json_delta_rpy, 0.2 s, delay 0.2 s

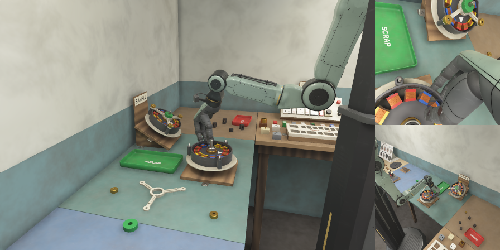R 309 416 100, -29 -7 -95, 90 32 -30, 31, tips 19 19 148, 27 72 152, 1 66 150, -15 56 140. Base. Camera -690 608 512, 94 -11 -32, -12 -99 0

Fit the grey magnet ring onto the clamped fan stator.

{"arm": {"position": {"x": 0.0, "y": 0.1, "z": -5.2}, "grip": 0.12}}
